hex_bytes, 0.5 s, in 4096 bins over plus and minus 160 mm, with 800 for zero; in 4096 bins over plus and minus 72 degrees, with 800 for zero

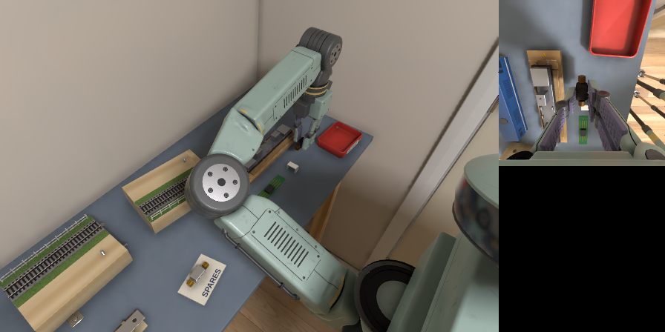R 145 569 621, 0 100 0, 79 0 -62, 19. Base. Camera 636, 1 74 67, 100 -1 0

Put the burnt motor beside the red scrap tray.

8408569BD800800800E31800800800
